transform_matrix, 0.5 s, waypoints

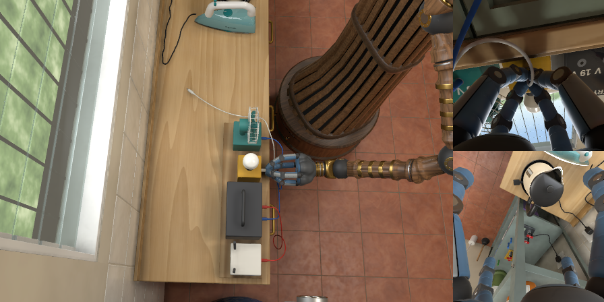R 333 -508 447, 5 0 -100, 75 -66 4, 195, tips 0 -110 179, 109 0 179, 0 109 179, -109 0 179. L 631 368 42, 92 -38 -7, 27 76 -59, 2, tips 0 11 179, 12 0 179, 0 -11 178, -10 0 177. Base. Camera 961 670 1560, -13 -28 -95, -92 39 1
right matrix: 0.660 0.749 0.054 0.333 0.750 -0.661 0.002 -0.508 0.038 0.039 -0.999 0.447; gripper: 0.195; thumb: 0.000 -0.110 0.179; index: 0.109 0.000 0.179; middle: 0.000 0.109 0.179; ring: -0.109 0.000 0.179
left matrix: -0.278 0.271 0.922 0.631 -0.524 0.762 -0.382 0.368 -0.805 -0.589 -0.070 0.042; gripper: 0.002; thumb: 0.000 0.011 0.179; index: 0.012 0.000 0.179; middle: 0.000 -0.011 0.178; ring: -0.010 0.000 0.177
base: 0.000 0.000 0.000

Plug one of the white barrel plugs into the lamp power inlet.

right matrix: 0.660 0.749 0.055 0.333 0.750 -0.661 0.003 -0.508 0.039 0.039 -0.999 0.447
left matrix: -0.276 0.265 0.924 0.631 -0.534 0.757 -0.377 0.368 -0.799 -0.598 -0.067 0.042; gripper: 0.000; thumb: 0.000 0.010 0.178; index: 0.010 -0.001 0.178; ring: -0.012 0.000 0.178
base: 0.000 0.000 -0.001
